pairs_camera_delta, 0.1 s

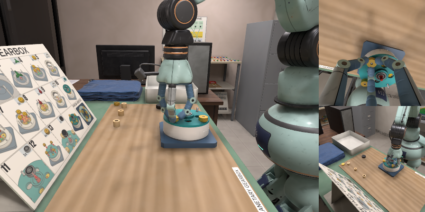R 39 25 559, 0 95 31, 22 -30 93, 18, tips 0 -17 145, 13 9 145, -16 7 145. Base. Camera 288, 1 -95 -31

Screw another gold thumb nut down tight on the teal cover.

position x=+0 y=+0 z=+0 rotation rx=+0.0 ry=+4.3 rz=+1.4 grip=-1 thumb thumb_x=+1 thumb_y=+28 thumb_z=-18 index index_x=-33 index_y=-16 index_z=-27 middle middle_x=+31 middle_y=-21 middle_z=-27 | base forward=+0 left=+0 turn_left=+0.0
